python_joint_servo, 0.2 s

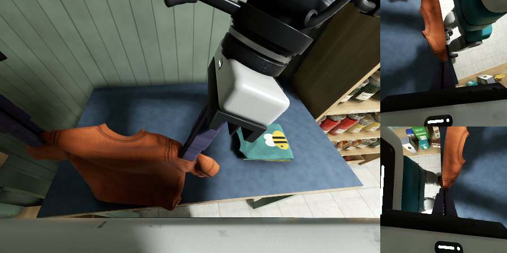R joints 100 30 -70 124 -63 83 17, 257 -1 247, -15 35 -92, 98 -9 -20, 3. L joints 116 79 -90 119 -49 105 -43, 283 282 248, -21 -32 -92, -98 8 20, 3. Torso joints 321. Base. Head 0 54. Camera 143 0 480, 58 0 -81, 0 -100 0
right.servo_j([1.751, 0.521, -1.228, 2.170, -1.091, 1.446, 0.289])
right.gripper.move(0.003)
left.servo_j([2.019, 1.383, -1.565, 2.077, -0.862, 1.826, -0.754])
left.gripper.move(0.003)
torso.move(0.321)
base.move(0.000, 0.000, 0.000)
head.move(-0.002, 0.950)

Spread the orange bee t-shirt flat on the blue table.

right.servo_j([1.714, 0.532, -1.255, 2.131, -1.130, 1.451, 0.225])
right.gripper.move(0.000)
left.servo_j([1.979, 1.346, -1.589, 2.034, -0.906, 1.789, -0.790])
left.gripper.move(0.000)
